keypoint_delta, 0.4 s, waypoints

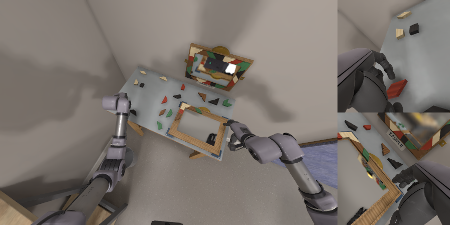R 320 620 155, 0 100 0, 7 0 100, 96, tips 15 -12 123, 26 105 124, 5 106 125, -16 106 122, -40 102 103. L -301 716 397, 0 100 0, 18 0 -98, 26, tips 15 -18 109, 23 -74 110, 5 -44 74, -11 -40 66, -27 -37 59. Base. Head 4 65. Camera 759, 0 91 42, 100 0 0

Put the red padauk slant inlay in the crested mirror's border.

R500500500 L466503524496500495505500505t500500500i500500500m500500500r500500500l500500500 B500500500
